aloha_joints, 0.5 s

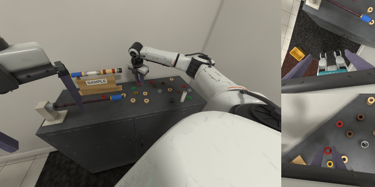R joints 81 58 -75 81 -114 92 100, 560 -467 61, 19 -26 -95, -97 -21 -13, 30. L joints 120 14 -87 93 -60 98 -98, 373 4 249, 0 0 -100, 0 -100 0, 128. Torso joints 380. Head -44 40. Camera 131 -59 455, 54 -53 -65, -70 -72 0
[2.096, 0.236, -1.518, 1.615, -1.047, 1.711, -1.709, 1.00, 1.407, 1.015, -1.313, 1.420, -1.994, 1.597, 1.742, 0.23, 0.380, -0.772, 0.706]

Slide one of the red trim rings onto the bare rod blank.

[2.098, 0.236, -1.517, 1.613, -1.046, 1.713, -1.710, 1.00, 1.258, 1.301, -1.131, 1.631, -1.346, 1.337, 2.066, 0.01, 0.380, -0.771, 0.706]
